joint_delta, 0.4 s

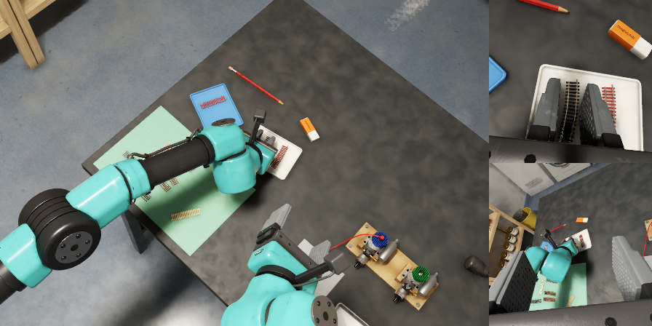R joints -2 13 101 104 -3 79, 662 -250 392, 91 12 -41, -5 -93 -37, 78. L joints -15 82 33 117 -29 54, 929 -62 35, 79 3 -61, 3 -100 0, 23. Camera 376 -253 1234, 37 15 -92, 54 -84 8

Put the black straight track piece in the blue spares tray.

R486557524468577423453 L501361721418506607500
